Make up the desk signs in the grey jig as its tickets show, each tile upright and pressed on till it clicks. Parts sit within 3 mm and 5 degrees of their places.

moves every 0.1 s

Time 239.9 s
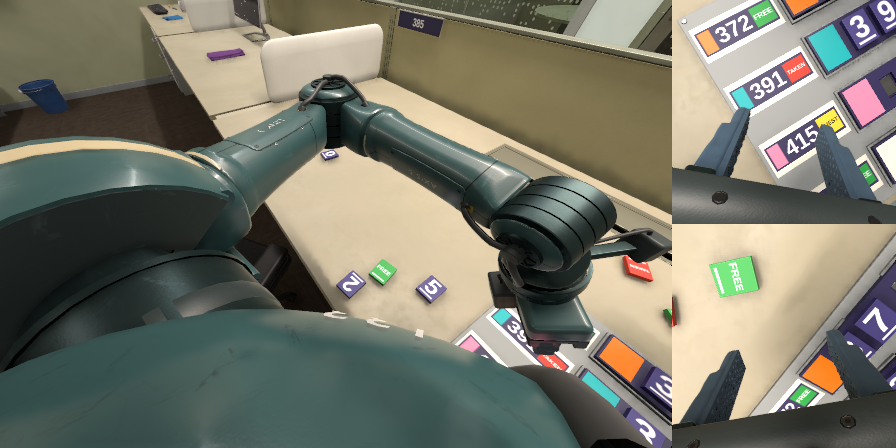C550 R641591278500600500482500402072e622533206 L568587278547588492482500402058e496543342 E542549

hold
hold
hold
hold
E489502
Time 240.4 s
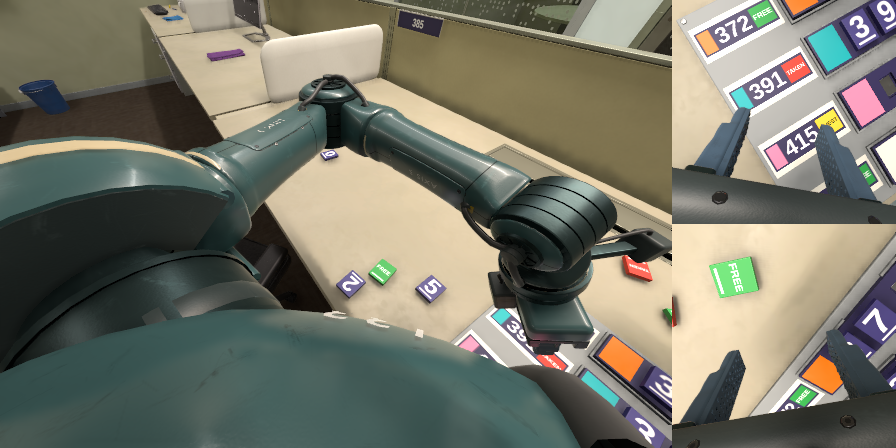C550 R641591278500600500482500402072e622533206 L568587278547588492483500402058e495543342 E542549

E464506
E430512
E398517
E377520
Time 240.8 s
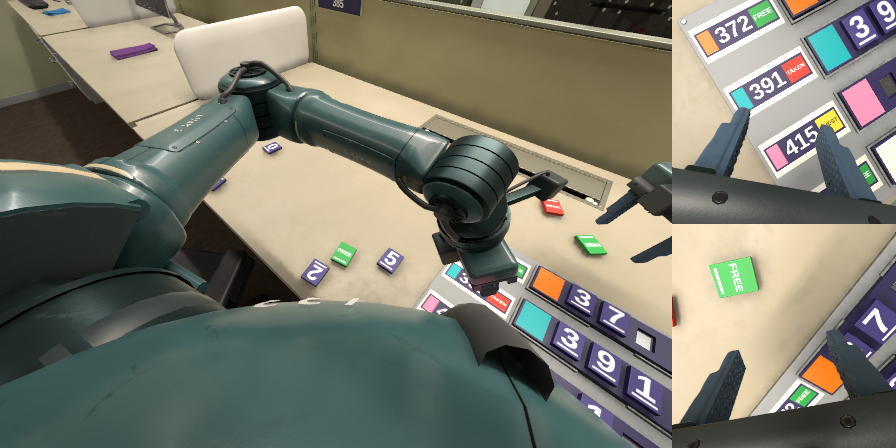C553 R620590320500600500513500401072e624532245 L550586297547588507513500401058e462542336 E525552

E370521
E378520
E402516
E437510
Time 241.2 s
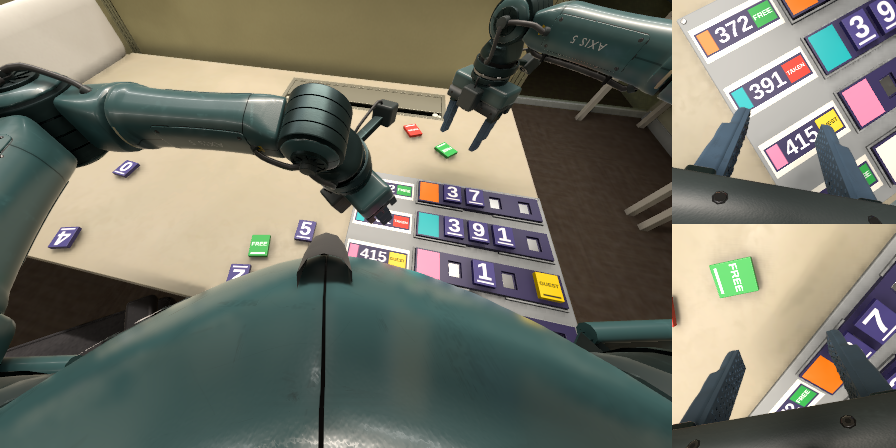C557 R563588368500600500559500419072e602531304 L512585315538588528559500419058e416541307 E496557

hold
hold
hold
hold
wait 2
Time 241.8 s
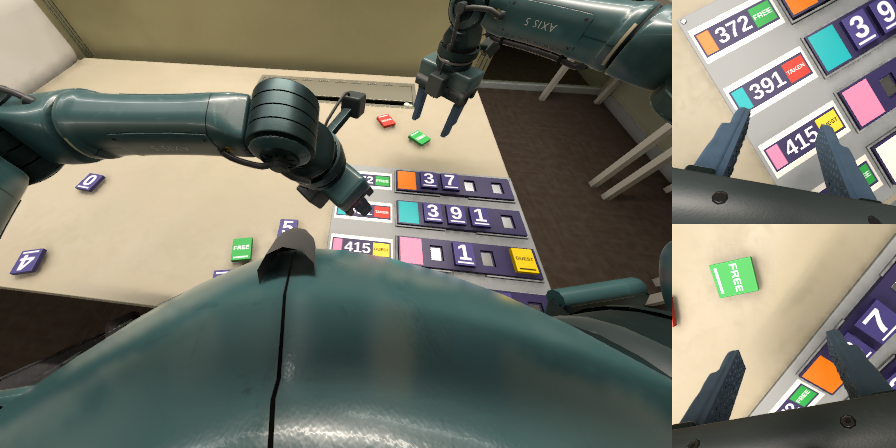C558 R553588373500600500565500424072e596531312 L506584316536588531565500424058e411540301 E492558

L494501499499497500510
R499500499500500500496 L486501498497494500500
R493501495500502501500 L476501497494490500500
R485502490500504501500 L468502497493487501500
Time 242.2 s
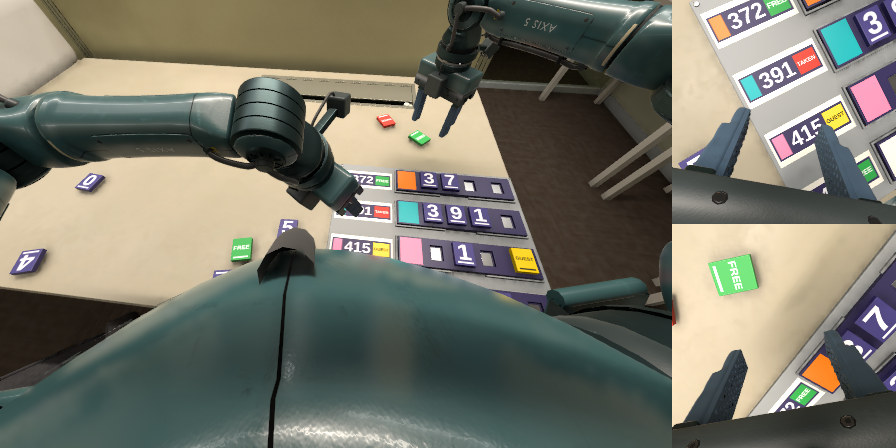C558 R552588372500600500564500423068e596531312 L500585315533590530571497430060e407541299 E492558

R474503482500507502500 L463503496492485501500
R465503476500509504500 L461503496492483501500
R459504472500510505500 L460503495492482501500
R456505469499511504500 L460503495493482502500
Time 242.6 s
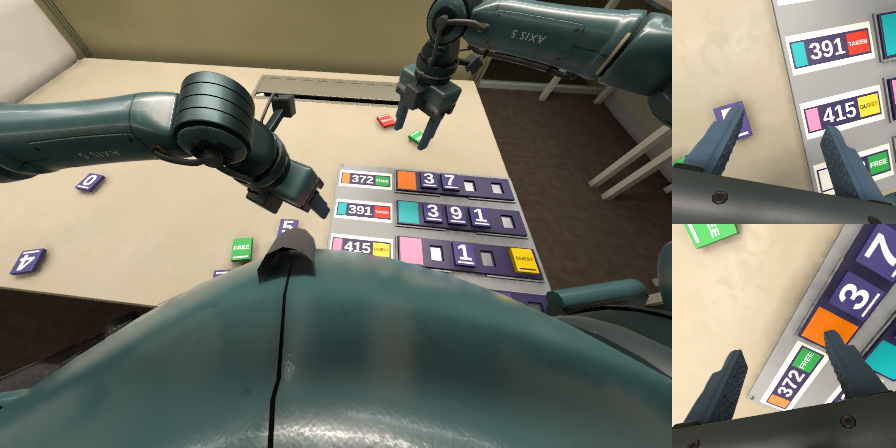C558 R538590362495600501554503416068e596532312 L484586313525593526586491450068e395541292 E492558

R454505468499512504500 L460503496493482502500
R455505469499512505500 L460504496493482502500e475497478
R455505469499512505500 L460504496494482502500e477496477
R455505469498512505500 L460503496495482502500e477497475
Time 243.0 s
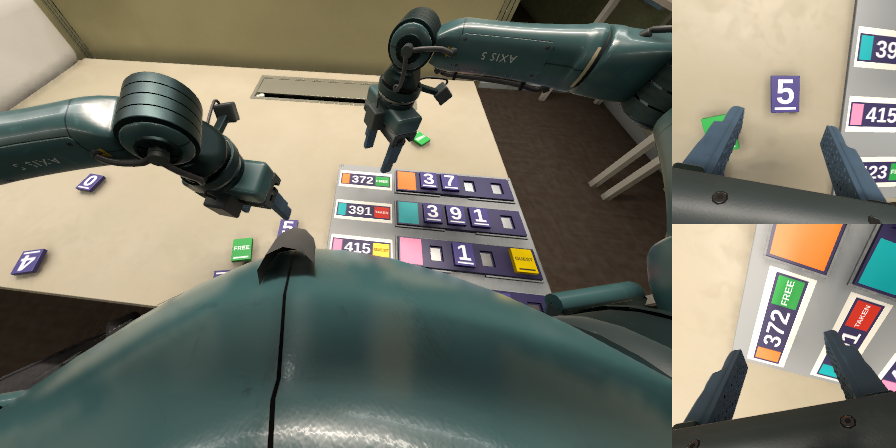C558 R521592350490600501540505408068e591533315 L468588312517596522596489473068e384541282 E492558

R455505469498512505500 L460503495495482502500e480497475
R454505469498512505500e478500510 L460503495495482503500
R455505468498512505500 L460503496495482503500
R455504469498512505500 L460503496496481503500
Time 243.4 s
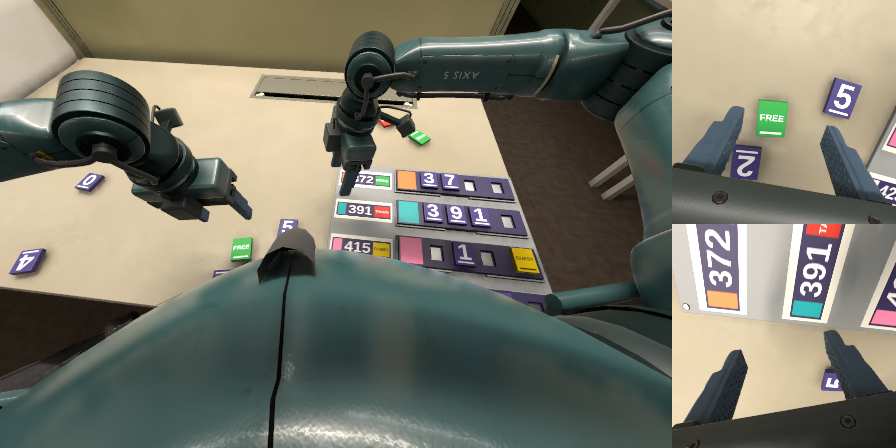C558 R498594335483598501520504402068e581533319 L448589309507598518600492505068e375539270 E492558

R455506469497512505500 L460503496497481503500
R455508469497511505500 L460503496497482503500
R459511472498510504500 L460503496497482504500
R465514475498509503500 L461503496497481504500
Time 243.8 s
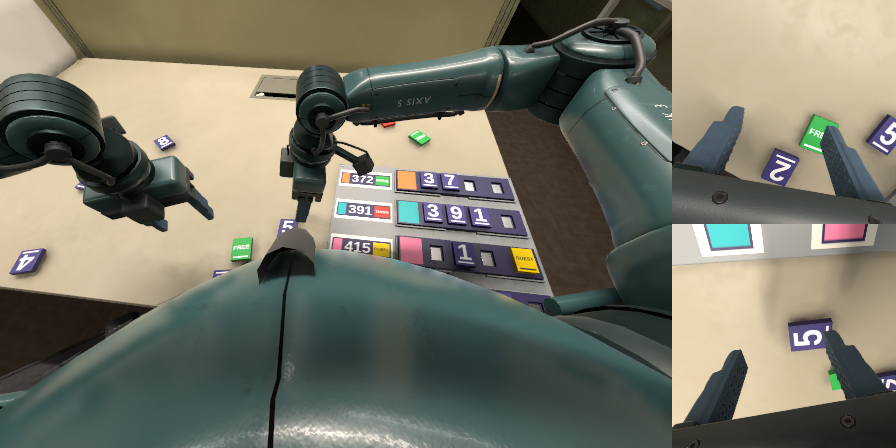C558 R479597322477597501503502400068e567537323 L431590308498599514595498532068e369539258 E492558

R477516484498506503500 L460503496498481504500
R488515491499503502500 L460503496499481504500
R495509497 L460503496499481504500
L460503496500482505500
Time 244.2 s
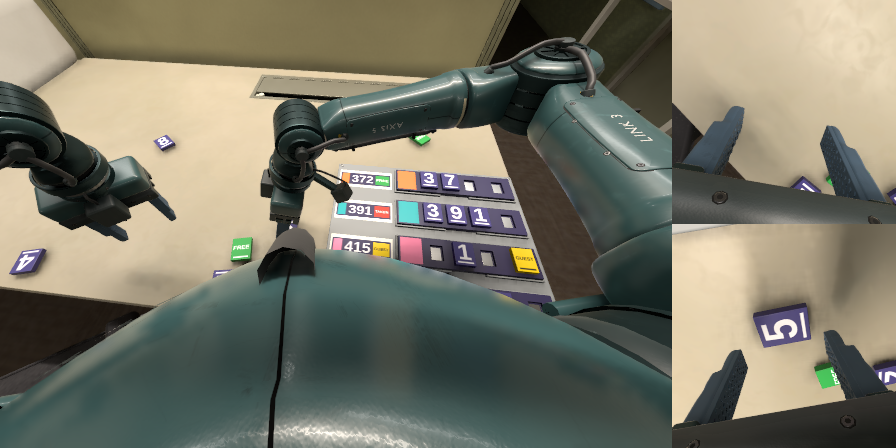C558 R472603317474597501497500400068e560541324 L413592306489599510581504558068e366538247 E492558

L460503496500482505500
L460503496500481505500
L460503496501481505500
R500500500 L461503496502482505500
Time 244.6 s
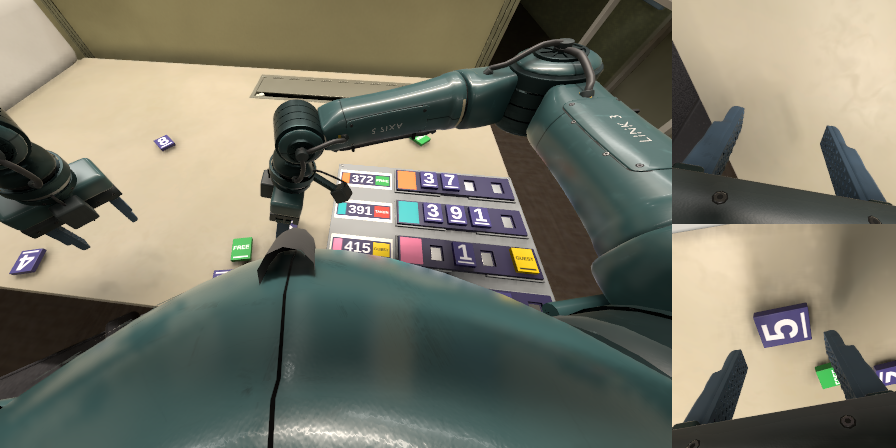C558 R472603317474597501497500400068e560541324 L398593304480598506564508576068e364538238 E492558

L461503496502482505500
L460503496502482506500
L460503496502482506500
L460503496503482506500
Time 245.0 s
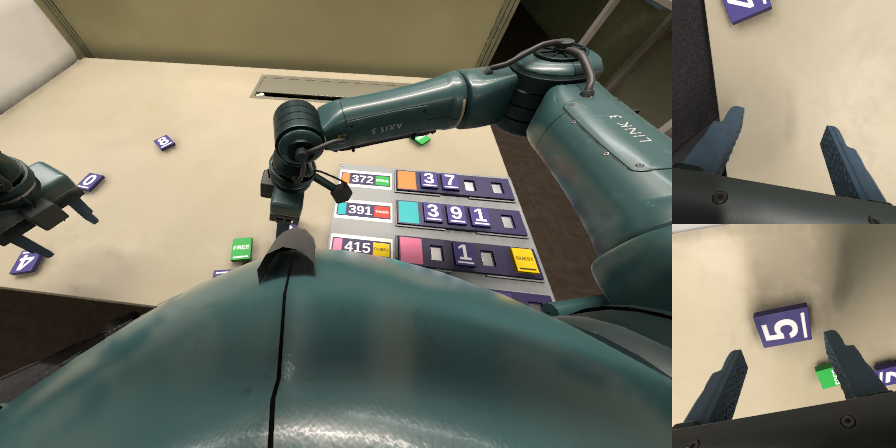C558 R472603317474597501497500400068e560541324 L378594302470595501537510592068e364537232 E492558

L460503496504482506500
L460503496504482506500
L460503496504482507500
L460504496504483507500
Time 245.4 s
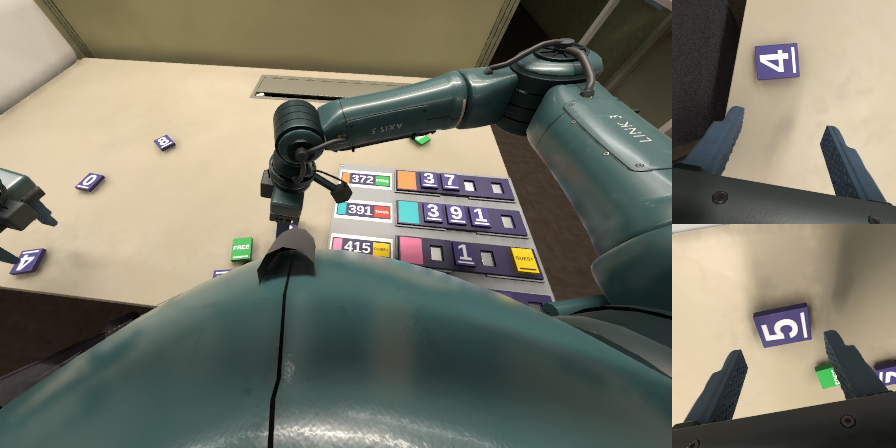C558 R472603317474597501497500400068e560541324 L363595300463593498513507599068e364537228 E492558

L462508496504484507500
L466512497505486506500
L477515498504490504500
L487515498502494503500
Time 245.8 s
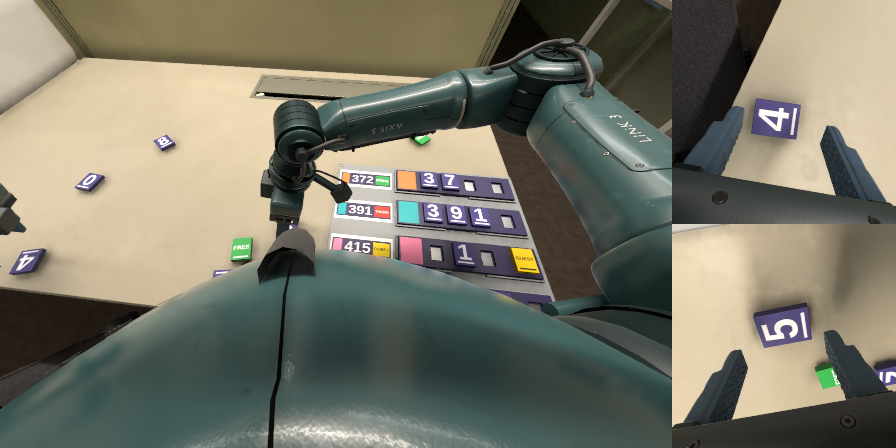C558 R472603317474597501497500400068e561541324 L346600298455589494489501599068e364537227 E492558

L495510500
L498503500
hold
hold
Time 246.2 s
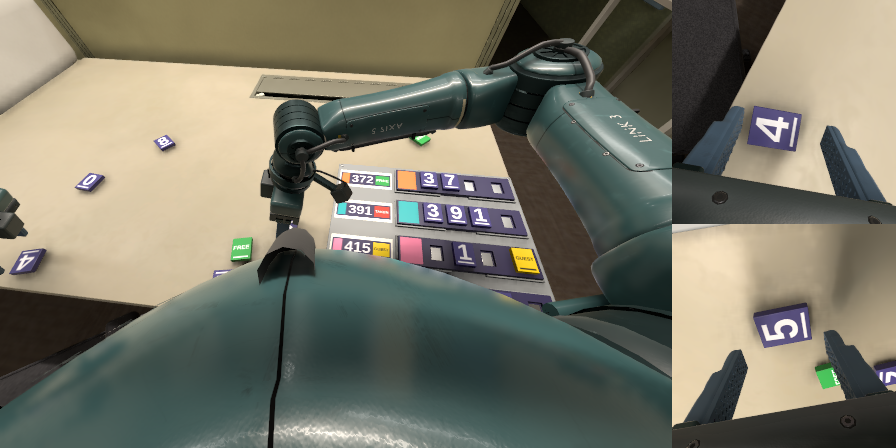C558 R472603317474597501497500400068e560541324 L345603298453588494487500599068e364538228 E492558

hold
hold
R500507499500502500500
R500514497500503500500
R500515497
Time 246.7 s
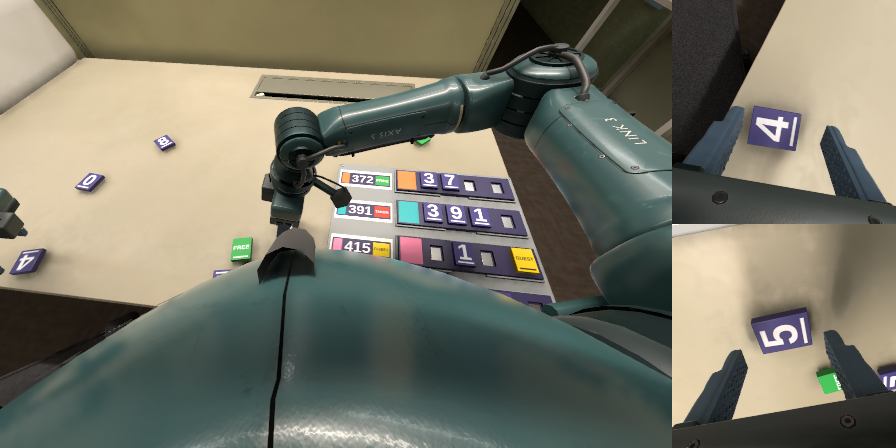C558 R472606317474597501495500400068e560543324 L345603298453588494487500599068e364538228 E492558

R500513498
R500509500
R500505500
hold
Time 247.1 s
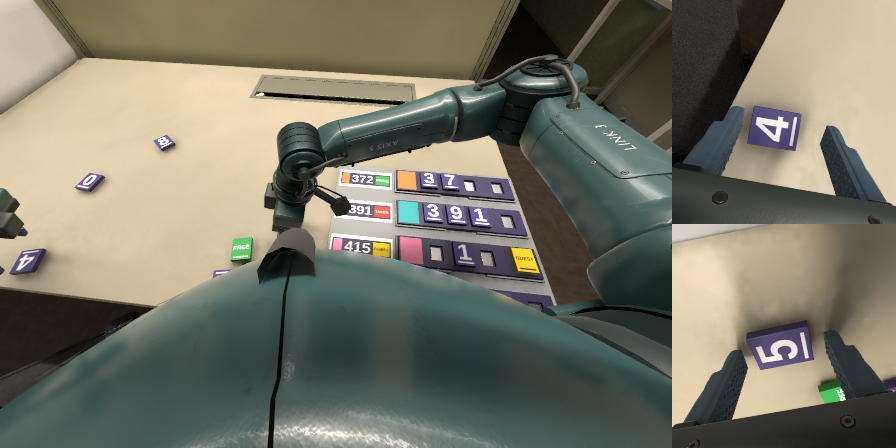C558 R472610316474597502494500400068e560545323 L345603298453588494487500599068e364538228 E492558

R500501500
R500500500500500500460
R500500500500500500460
R500500500500500500460
